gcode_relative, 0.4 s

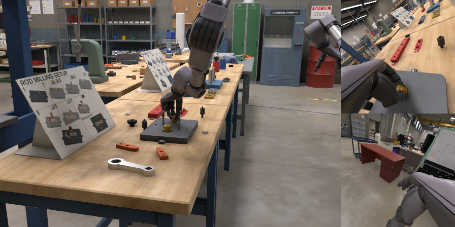R 419 -300 241, 34 -7 -94, -2 -100 7, 96, tips 15 -12 123, 26 105 124, 5 106 125, -16 106 122, -40 102 103. L 240 434 54, 8 -2 -100, -86 -51 -6, 11, tips 15 -33 124, 22 -59 125, 5 -58 124, -12 -43 55, -28 -40 51. Base. Camera -1193 472 440, 97 -1 -25, -1 -100 0

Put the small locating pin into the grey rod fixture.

T2 G91 G1 X0.0 Y-0.1 Z-2.7 A0.0 B0.0 C0.0 S0.0
T2 M100 (thumb) 0.1 2.1 1.2
T2 M100 (middle) 0.0 -0.9 0.8
